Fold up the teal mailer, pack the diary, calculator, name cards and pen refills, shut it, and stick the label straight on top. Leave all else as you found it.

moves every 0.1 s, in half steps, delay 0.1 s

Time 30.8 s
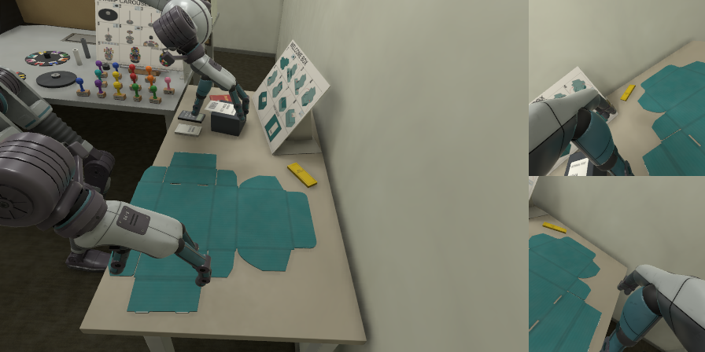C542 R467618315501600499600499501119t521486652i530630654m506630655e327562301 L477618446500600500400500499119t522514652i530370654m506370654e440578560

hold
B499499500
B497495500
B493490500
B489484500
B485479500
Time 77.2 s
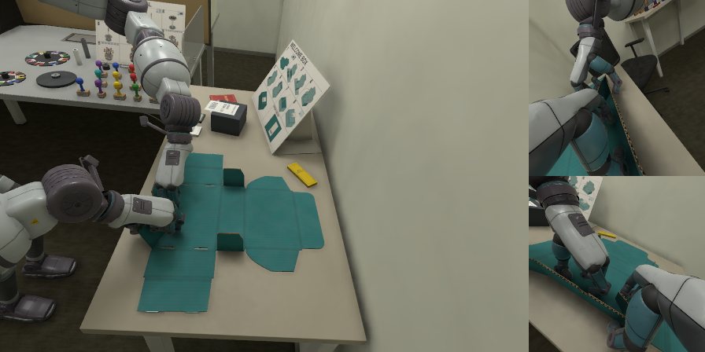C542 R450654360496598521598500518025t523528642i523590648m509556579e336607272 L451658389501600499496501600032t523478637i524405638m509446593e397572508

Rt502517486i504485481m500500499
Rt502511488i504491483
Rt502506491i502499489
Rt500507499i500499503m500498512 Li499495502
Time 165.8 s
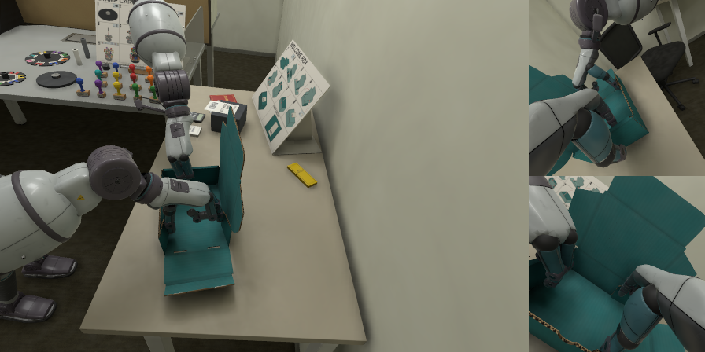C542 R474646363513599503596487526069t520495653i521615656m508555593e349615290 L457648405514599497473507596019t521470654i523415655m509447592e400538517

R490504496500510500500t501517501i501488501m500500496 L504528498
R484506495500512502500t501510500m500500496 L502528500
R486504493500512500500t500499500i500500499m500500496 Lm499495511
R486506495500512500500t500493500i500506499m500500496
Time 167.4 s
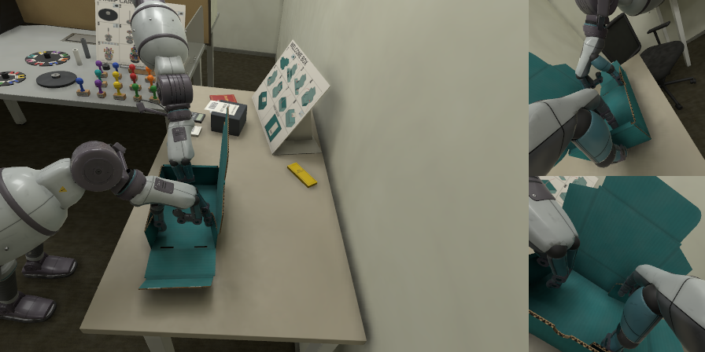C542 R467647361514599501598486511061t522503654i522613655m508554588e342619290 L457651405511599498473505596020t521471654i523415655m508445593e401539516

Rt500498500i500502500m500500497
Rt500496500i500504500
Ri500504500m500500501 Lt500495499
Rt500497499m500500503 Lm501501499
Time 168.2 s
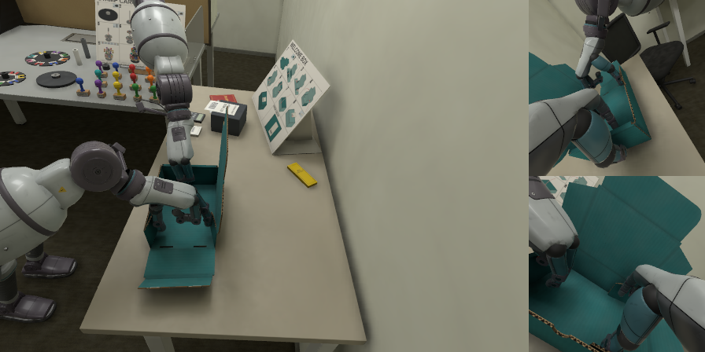C542 R466647361513599501599487511064t522501653i522615655m508554588e342619290 L457651405511599498473505596020t521470653i523415655m509446592e401538516

Rt500498500i500501499m500500501
Ri500502499 L500488500t500498499i499496500
Rm500500502 L500462502t500499499m499501500
L500434502e493460518
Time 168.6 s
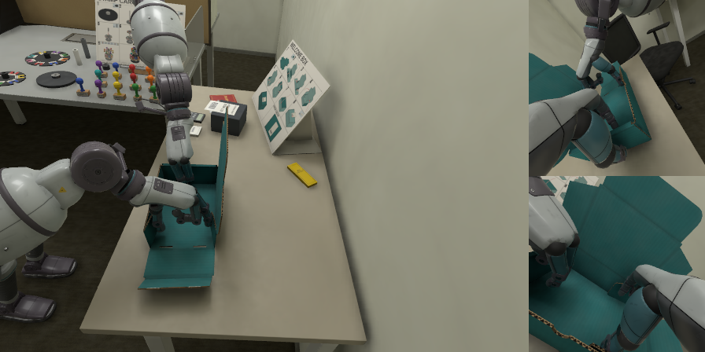C542 R466647361513599501599487511065t522500654i522616655m508554589e342619290 L457650405511599498473505596022t521472653i522413655m509446593e401538516

Rm500500502 L500416498t501499499i500498500m499500500e495450514
L499422476500506506500t501499499i500498500
Rt500499500 L502452444503518514500t501499499i500497500m500500499
Rm500500501 L503494424505526518500i499497500
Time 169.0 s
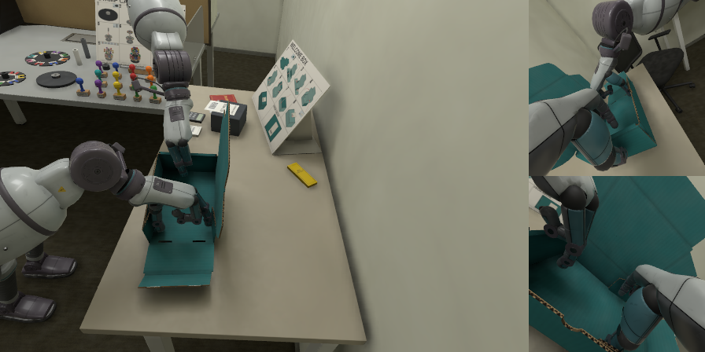C542 R466647361514599501598486511064t521500654i522615655m508554591e342620290 L457634403510600498476504597027t521475653i522410655m508446593e400530519

L503528428505524516500t500499500
L502550448502516510500e520556443
L499568474t501492500e511552462
Rt501497499i500504499m500500502 L498576494t500497500m500500501e503550478
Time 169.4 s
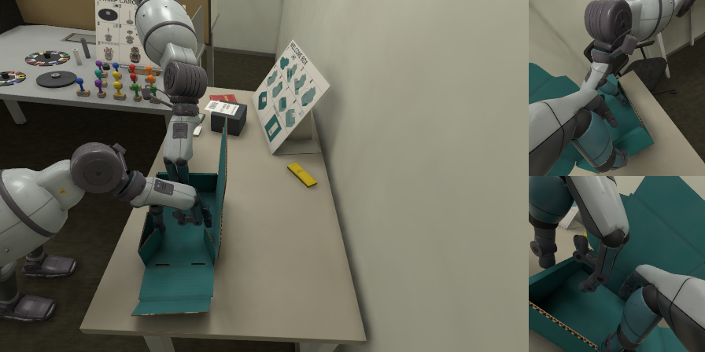C542 R466647361513599501599487511065t521500654i522616655m508554591e342620290 L457640390500600500490500599030t521477653i522407655m508446592e405540507

Ri500502500 L498570502t500501501e498546488
Rt500499500m500500501 L500556500e498536490
L500542498e498526492
L500534500e500522492
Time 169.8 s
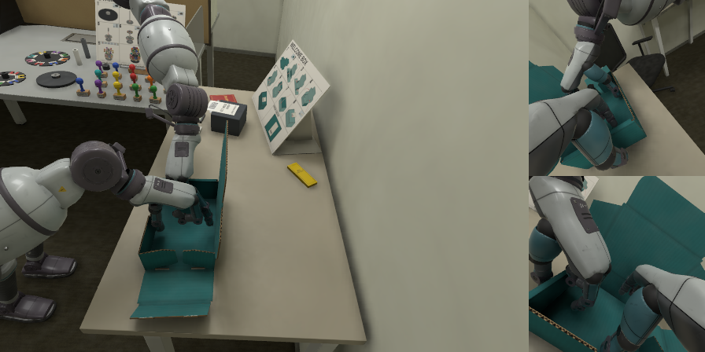C542 R466647361514599501599486511068t521498653i522619655m508554593e342620290 L457653390500600500490500599030t521477654i522407655m508446593e405549504

L498530500e498520494
L498532502e500518494
L498532504e502512492
Li500497501
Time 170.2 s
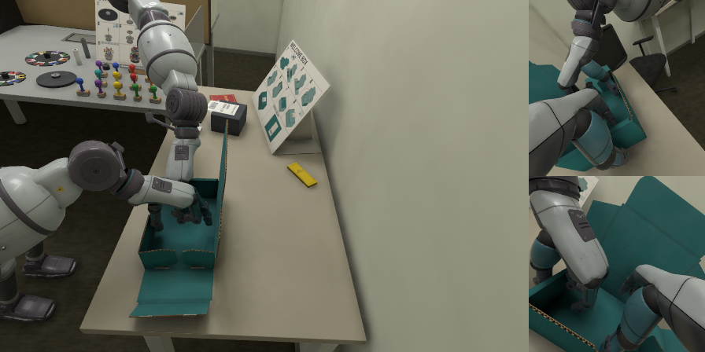C542 R465647361514599501598486511068t521498653i522618655m508554593e342619290 L457655390501600497490503599029t521477654i522410654m508446593e405553503

hold
Lt500500499i499496501
R504502494502502498500t500502500i500497500 Li499495501
R501502482502502490500t500506500i500494500
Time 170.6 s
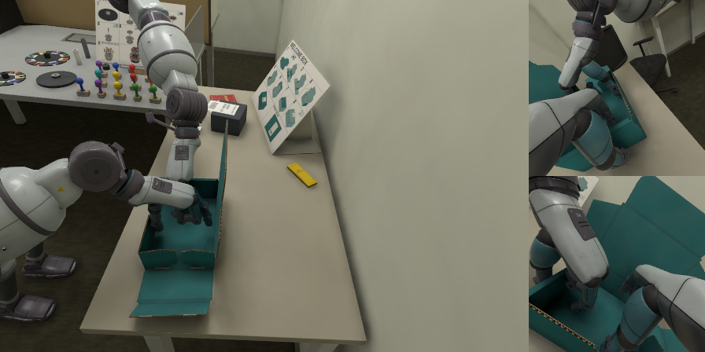C542 R466647361514599501598486511068t521498653i522618655m508554593e342620290 L457655390501600497490503599029t522477653i522409654m508446593e404553504

R501504466501502486500t500509500i500491500 Li499494501
R504504452t500510500i500490500
R510500444t500511500i500489500 Li499494502
R512500440t500510500i500489500 Li499493502m501500500
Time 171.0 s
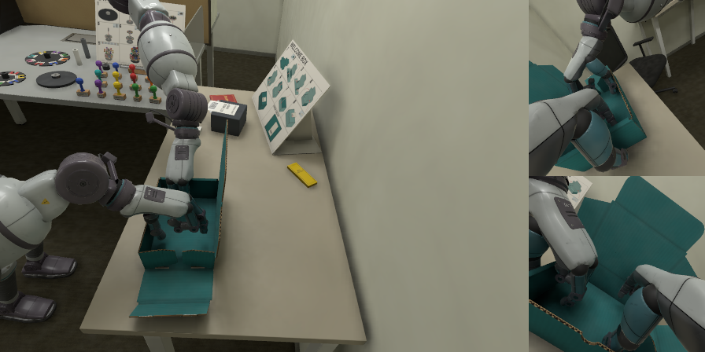C542 R466647354520598502597479509052t522508653i522607655m508554593e337620286 L457655390501600497490503599029t522477653i522409654m508446593e404553504

R511498434t500508500i500496500e488468458
R511492428t500502500i500496500 Li499492501
R513480423498500500500t500502500
R511468426492502500500i500496500 Li499491501
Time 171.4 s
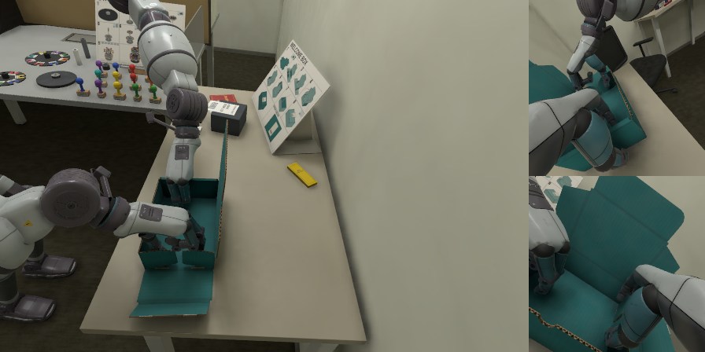C542 R468645340520598502597480509040t522516654i522599655m508554593e334614278 L457655390501600497490503599029t522477653i522409655m509445593e404553504

R511458426490502500500t500508499i501491499m500500496 Lm499500499
R509464424492502500500t500510499i501490499 Li499490501
R509478416494502500500t500507499i500496499m500500496 Lm499501500
R511494414t499497500i499505500m500500503 Lm500501500
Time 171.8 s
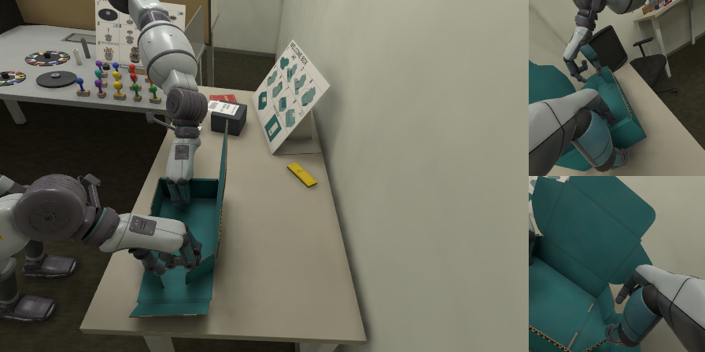C542 R469637325521598496597480509027t522525653i523589654m508554589e333606271 L457655390501600497490503599030t522477653i522409655m508445593e404553504

R509502426t499492501i499509501m500500503 Li499490501
R506506458i499507501m500500504 Li499489501m500501500
hold
Rt500499500m500500501 Li498488501
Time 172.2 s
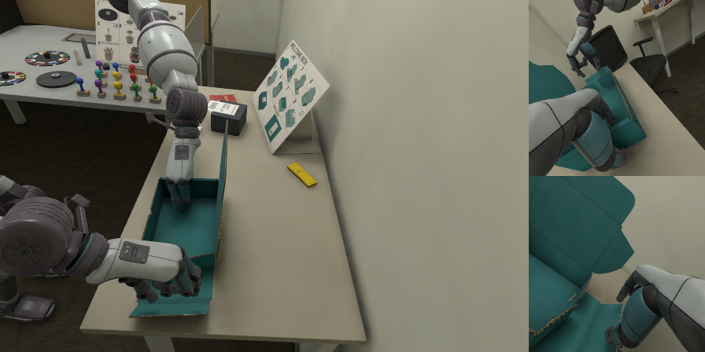C542 R471636313521598495597480509037t521518653i522597655m508554593e330600265 L457655390501600497490503599030t522477653i522409655m508445593e404553504

hold
hold
Li498487501
R508506498 Lm500501501
R510506498
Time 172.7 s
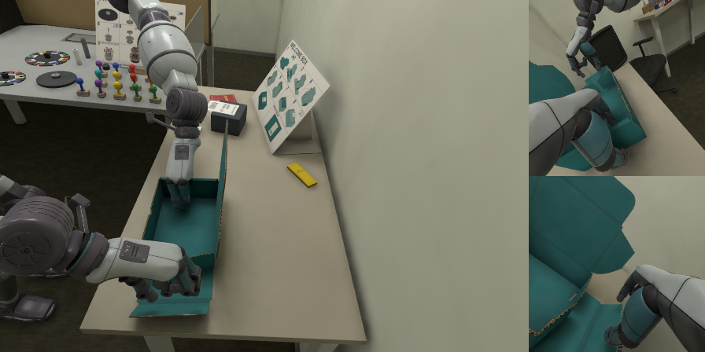C542 R471636313521598495597480509038t521518653i521598655m508554593e330601265 L457655390501600497490503599030t522477653i522409655m508445593e404553504

Li498486501
hold
hold
R503504466516498503500 Li498485500
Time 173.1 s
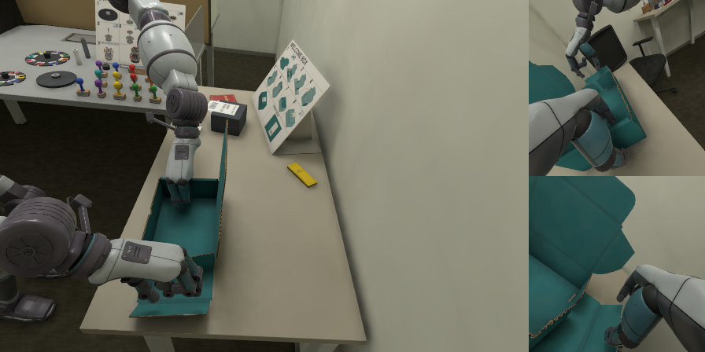C542 R471637313521598495597480509038t521518653i521598655m508554593e331601265 L457655390501600497490503599030t522477653i522409655m508445593e404553504

R499506434530498507500 Lm501502501
R501510416538498507500
R501522428540496506500 L498532500i498485501
R504540450540496506500 L498532502
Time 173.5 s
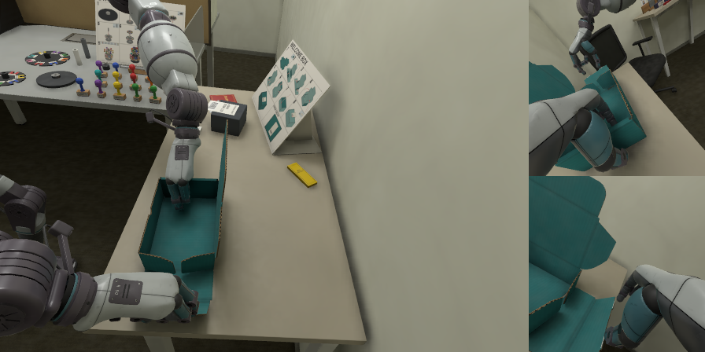C542 R471638302517598514598482507038t521518653i521598655m508554593e327595260 L457655390501600498490502600030t522477653i522408654m509446593e404553504

R505556472538496507500 Li498484501
R504562494530498507500 L498534502
R504554510522500505500 Lm500501500
R503544524514502503500 Li498483501
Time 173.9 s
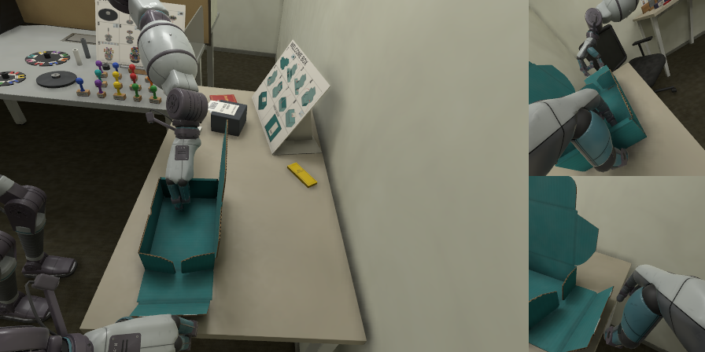C542 R471647299511592537599486506038t521518653i521598655m508554593e327596261 L457655390501600498490502600029t522477653i522408654m509446593e405553503

R503534532508506502500e498516510 Lm499501500
R501518538504508500500
R499506538502508496500 L498536502i498482501
R499498536496508492500 Lm500501501
